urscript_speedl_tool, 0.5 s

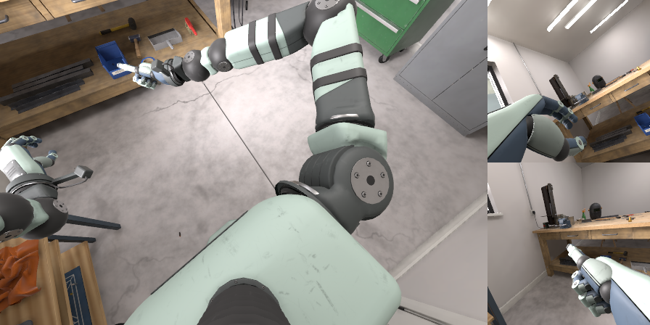R -301 404 396, -71 51 -48, -59 -7 80, 0, tips 55 80 67, 19 34 50, 5 31 48, -10 29 45. L -464 391 210, -32 66 68, 63 68 -36, 21, tips 13 -22 104, 20 -57 105, 6 -56 105, -8 -34 55. Base. Head -40 66. Camera 1336, 0 91 41, 100 0 0

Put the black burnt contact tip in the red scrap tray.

speedl(in_tool([-0.075, -0.008, 0.046, 0.00, 0.00, 0.00]), a=5) # right
rq_move(255) # right
set_thumb([0.000, 0.000, 0.000]) # right
set_index([0.000, 0.000, 0.000]) # right
set_middle([0.000, 0.000, 0.000]) # right
set_ring([0.000, 0.000, 0.000]) # right
speedl(in_tool([-0.027, 0.060, 0.058, 0.00, 0.00, 0.00]), a=5) # left
rq_move(186) # left
set_thumb([0.000, 0.000, 0.000]) # left
set_index([0.000, 0.000, 0.000]) # left
set_middle([0.000, 0.000, 0.000]) # left
set_ring([0.000, 0.000, 0.000]) # left
set_base([0.000, 0.000, 0.000])
set_head([0.00, 0.00])
